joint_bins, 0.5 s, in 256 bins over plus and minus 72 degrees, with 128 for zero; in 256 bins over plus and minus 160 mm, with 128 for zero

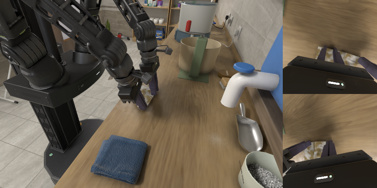R joints 12 18 10 120 -5 28 -2, 508 -146 904, 25 34 -91, 6 -94 -33, 2. L joints -53 42 -31 102 -5 38 32, 520 -14 897, 21 0 -98, 0 -100 0, 26. Torso joints 543. Camera 648 -600 1296, -25 78 -58, 95 32 2

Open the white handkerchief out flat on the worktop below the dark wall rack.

128 128 128 128 128 128 128 3 128 128 128 128 128 128 128 40 128
